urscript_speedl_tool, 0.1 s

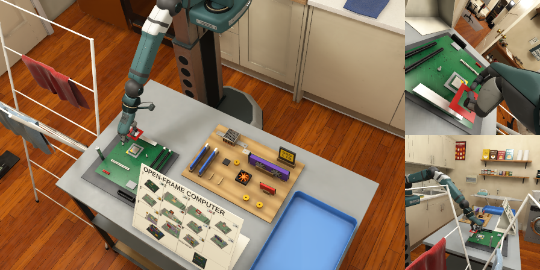R -445 1478 1027, 1 100 1, -58 1 -81, 1, tips 18 34 107, 19 55 109, 6 44 63. Base. Camera 1547, -8 82 57, 100 9 0

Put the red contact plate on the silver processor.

speedl(in_tool([0.069, 0.116, 0.064, -0.01, 0.00, -0.06]), a=5)
rq_move(255)
set_thumb([0.000, 0.000, 0.000])
set_index([0.000, 0.000, 0.000])
set_middle([0.000, 0.000, 0.000])
set_base([0.000, 0.000, 0.00])
